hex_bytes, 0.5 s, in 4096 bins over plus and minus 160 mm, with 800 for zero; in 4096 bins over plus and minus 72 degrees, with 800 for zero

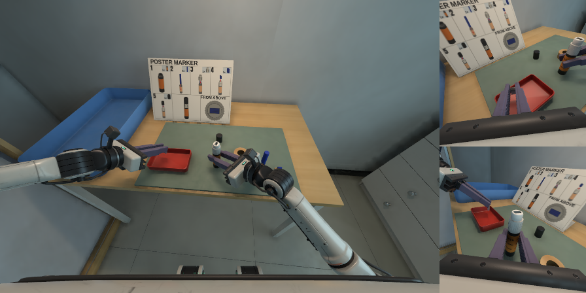R -19 448 348, -66 37 65, 70 0 72, 29. L -227 440 378, 45 57 69, 84 0 -54, 14. Base. Head 0 49. Camera 1278, 0 75 66, 100 0 0

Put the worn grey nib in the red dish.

800800800800800800FFF6D27FF8D78058007FCFF3800800800800800
